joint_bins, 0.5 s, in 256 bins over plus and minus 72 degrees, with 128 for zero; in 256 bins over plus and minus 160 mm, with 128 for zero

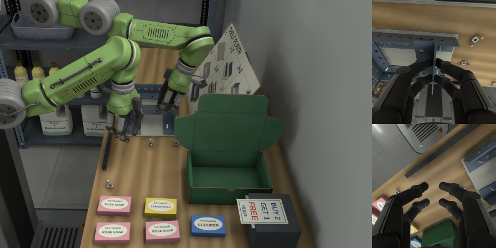R joints -17 -39 68 87 114 155 74, 369 -109 95, 0 0 -100, 54 84 0, 19, tips 19 -17 147, 18 17 146, -18 17 146, -18 -17 147. L joints -18 13 66 13 128 146 -126, 484 43 85, -36 1 -93, 6 -100 -3, 0, tips 18 6 146, 18 -6 146, -18 -7 146, -18 5 146. Torso joints 822. Base. Camera 467 -964 791, 7 79 -61, 100 -4 6

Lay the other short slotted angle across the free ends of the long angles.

128 128 128 128 128 128 128 38 128 128 128 128 128 128 128 128 128 128 128 128 120 129 124 131 130 128 135 0 128 128 128 128 128 128 128 128 128 128 128 128 128 128 128 128
